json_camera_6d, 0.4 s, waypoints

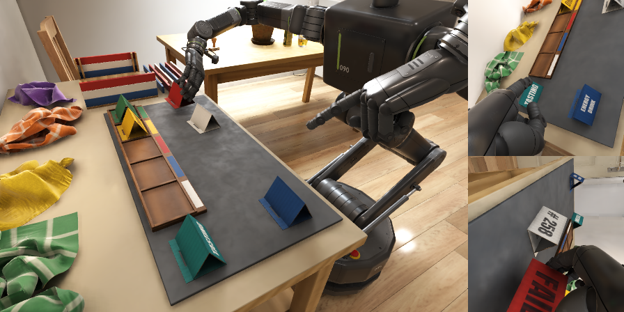R -174 -217 913, -61 79 8, 56 50 -66, 87, tips 15 -2 125, 21 101 126, 4 100 125, -12 96 122, -27 93 108. L 211 -16 397, 6 82 56, 98 6 -20, 0, tips 26 -83 87, 27 -144 97, 5 -40 64, -10 -38 58, -21 -38 54. Base. Camera 1162, 2 -81 -58
{"right": {"position": [-0.174, -0.217, 0.913], "rotation": [0.560, 0.366, 0.743, 0.556, 0.499, -0.665], "gripper": 0.087, "thumb": [0.015, -0.002, 0.125], "index": [0.021, 0.101, 0.126], "middle": [0.004, 0.100, 0.125], "ring": [-0.012, 0.096, 0.122], "little": [-0.027, 0.093, 0.108]}, "left": {"position": [0.211, -0.016, 0.397], "rotation": [0.198, -0.562, 0.803, 0.978, 0.062, -0.199], "gripper": 0.000, "thumb": [0.026, -0.083, 0.087], "index": [0.027, -0.144, 0.097], "middle": [0.005, -0.040, 0.064], "ring": [-0.010, -0.038, 0.058], "little": [-0.021, -0.038, 0.054]}, "base": [0.000, 0.000, 0.000]}

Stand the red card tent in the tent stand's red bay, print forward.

{"right": {"position": [-0.188, -0.167, 0.842], "rotation": [0.576, 0.390, 0.718, 0.509, 0.516, -0.689], "gripper": 0.072, "thumb": [0.015, 0.001, 0.125], "index": [0.021, 0.099, 0.126], "middle": [0.004, 0.100, 0.125], "ring": [-0.012, 0.096, 0.122], "little": [-0.028, 0.097, 0.106]}, "left": {"position": [0.210, -0.015, 0.397], "rotation": [0.199, -0.563, 0.802, 0.978, 0.062, -0.199], "gripper": 0.000, "thumb": [0.027, -0.083, 0.087], "index": [0.027, -0.144, 0.097], "middle": [0.005, -0.040, 0.064], "ring": [-0.010, -0.037, 0.059], "little": [-0.021, -0.038, 0.054]}, "base": [0.000, 0.000, 0.000]}
